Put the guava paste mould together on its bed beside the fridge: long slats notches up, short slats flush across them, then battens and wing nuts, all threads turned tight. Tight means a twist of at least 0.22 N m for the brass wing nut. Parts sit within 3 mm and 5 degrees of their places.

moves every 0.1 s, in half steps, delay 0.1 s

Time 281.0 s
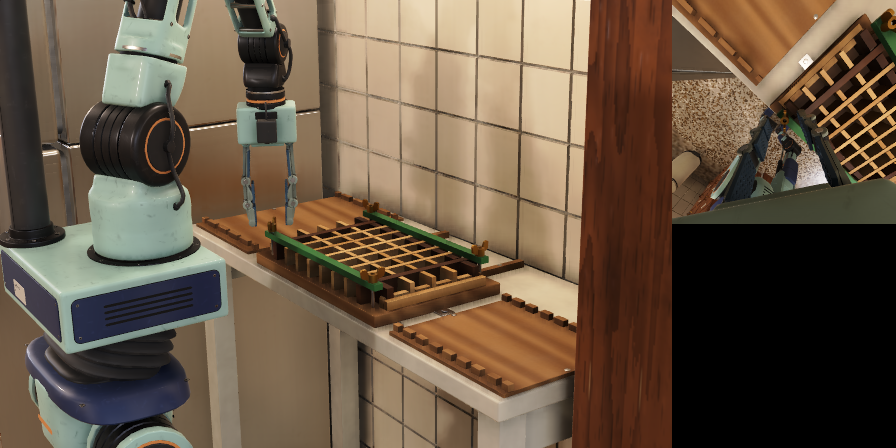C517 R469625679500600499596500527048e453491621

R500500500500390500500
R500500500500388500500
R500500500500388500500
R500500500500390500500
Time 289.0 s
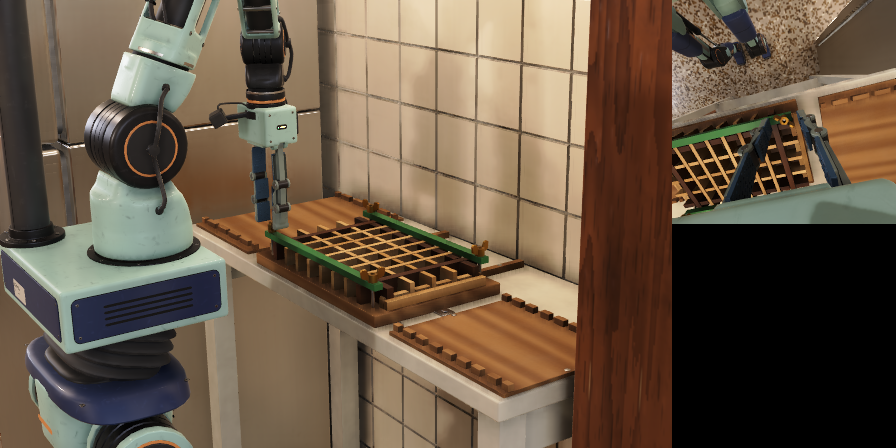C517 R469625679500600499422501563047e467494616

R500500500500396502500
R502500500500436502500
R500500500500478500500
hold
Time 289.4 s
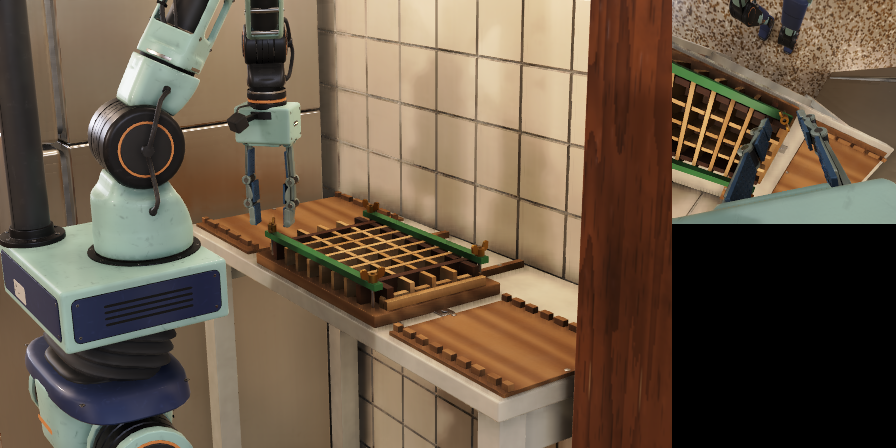C517 R469625679499600498404500528047e472496615

hold
R502502500500514500460
R502502500500532500460
R500502500500564500460
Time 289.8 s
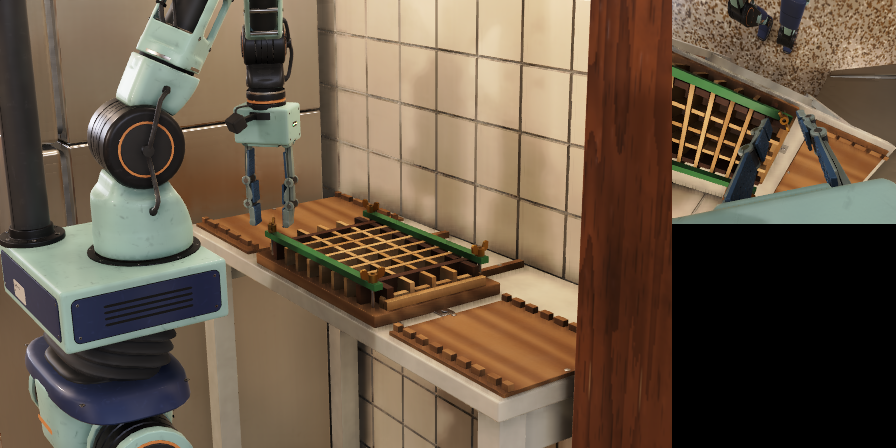C517 R469626679500600499407500538037e471496615

R500500500500594500463
R498500500500606500500
R500500500500608500500
R500500500500608500500
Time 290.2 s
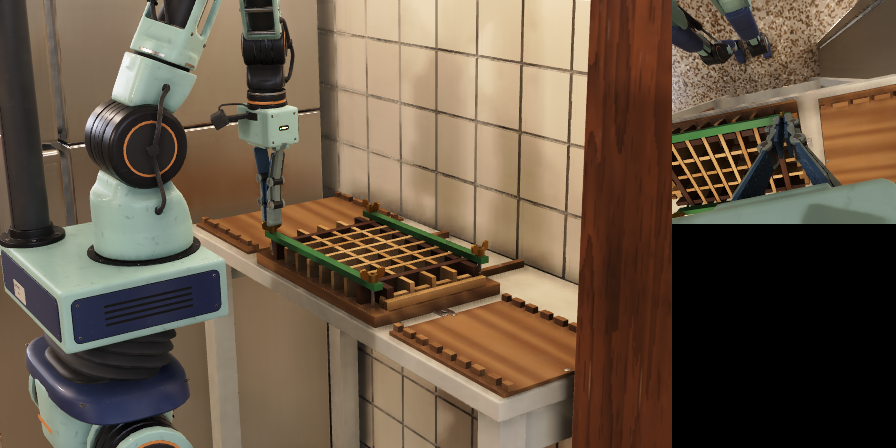C517 R469626679499600499468501595003e465494617

R498500500500610500500
R498500500500610500500
R498500500498608500500
R498500500498608500500
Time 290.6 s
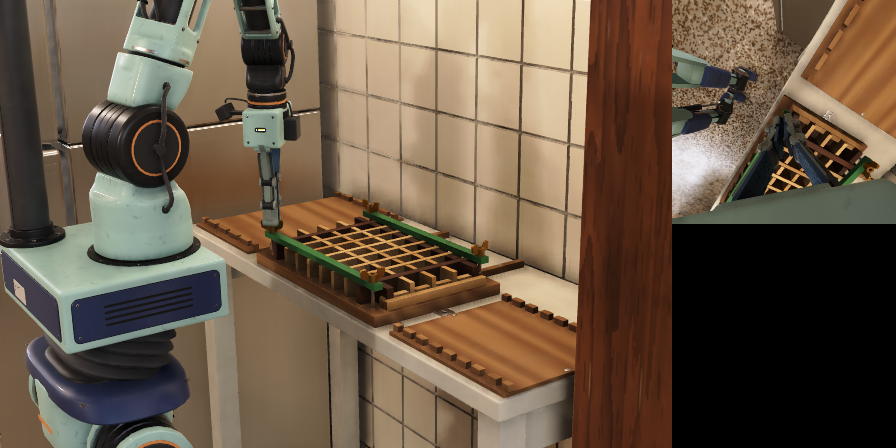C517 R469626679499600499538501592003e459492619

R498500500500610500500
R498500500500610500500
R498498500500608500500
R498498500498610500500
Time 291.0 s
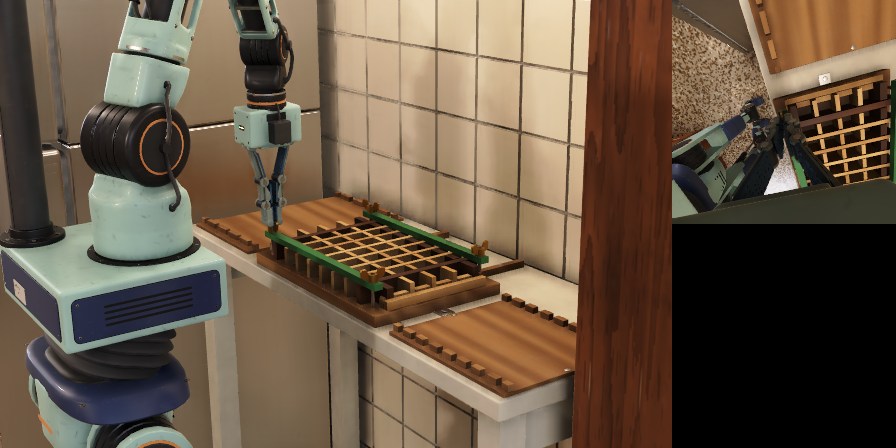C517 R469626679500600500597500525003e454491621

R498498500500610500500
R498498500500610500500
R498498500500608500500
R498498500500610500500
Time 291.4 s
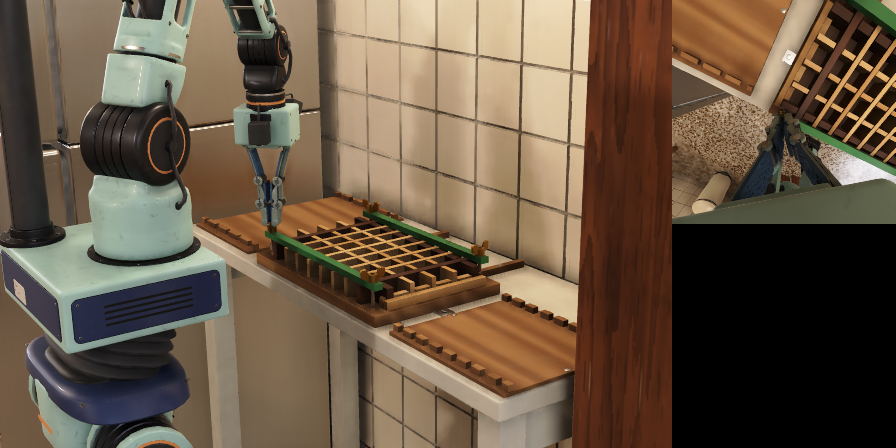C517 R469626679500600500589500455003e450491622

R498498500500610500500
R498498500500610500500
R498500500500610500500
R498500500500610500500
